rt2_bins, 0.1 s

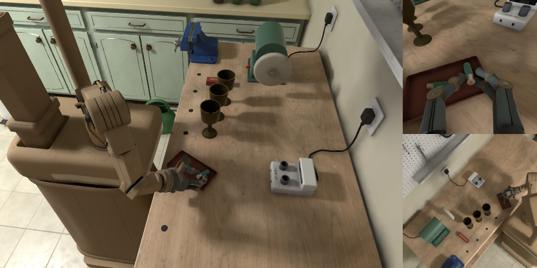R 349 -66 27, 62 56 -54, 67 -74 -1, 13, tips 0 -15 122, 10 16 124, -10 10 122. Camera 417 -539 740, -9 67 -74, 99 13 0

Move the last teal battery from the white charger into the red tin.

0 128 128 128 128 128 128 185 128 128 128 128 128 128 128 128 128
